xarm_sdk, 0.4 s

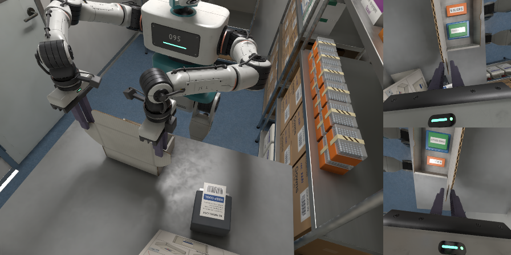R 560 -129 201, -2 0 -100, 100 2 -2, 18. L 557 138 200, -2 0 -100, -100 -1 2, 18. Base. Camera 906 330 786, -62 -18 -77, -36 93 7
right.set_servo_cartesian([559.5, -129.1, 200.9, -178.7, 0.0, 90.9])
right.set_gripper_position(119)
left.set_servo_cartesian([557.0, 138.2, 200.2, 178.6, 0.0, -89.1])
left.set_gripper_position(120)
base.move(0.0, 0.0, 0.0)

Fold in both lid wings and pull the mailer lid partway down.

right.set_servo_cartesian([555.7, -129.0, 189.0, -178.8, 0.0, 85.6])
right.set_gripper_position(0)
left.set_servo_cartesian([552.6, 137.9, 189.4, 178.5, 0.3, -83.9])
left.set_gripper_position(0)
base.move(-0.2, 0.0, 0.0)
